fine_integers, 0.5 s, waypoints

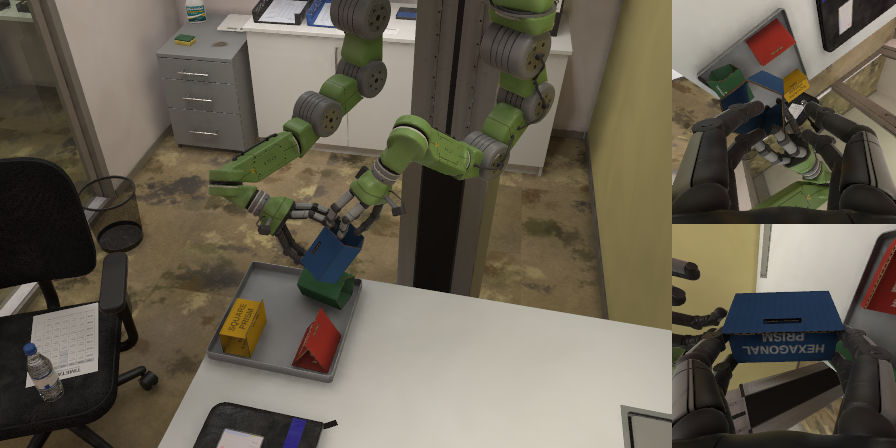R 479 -66 268, -25 83 -50, 35 -41 -84, 113, tips 19 -65 147, 18 64 148, -18 64 148, -18 -65 147. L 479 11 347, 35 -40 -85, 89 -14 44, 44, tips 19 30 147, 18 -30 146, -18 -31 146, -18 30 147. Base. Camera 1363 602 1250, -63 -44 -64, -55 83 -2
47866,-6600,26754,-20287,-5326,483,11301,1884,-6541,14715,1842,6360,14771,-1842,6386,14768,-1842,-6493,14740,47905,1124,34702,20311,15925,440,4428,1853,3017,14650,1842,-3010,14624,-1842,-3053,14642,-1842,3035,14679,0,0,0

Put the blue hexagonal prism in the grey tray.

47876,-6596,26733,-20294,-5331,489,9809,1879,-4157,14927,1742,2422,14877,-1942,2197,14847,-1942,-1580,14701,46931,9069,36920,20359,15937,405,4436,1853,3014,14645,1842,-3017,14618,-1842,-3060,14636,-1842,3044,14673,10,-4,0
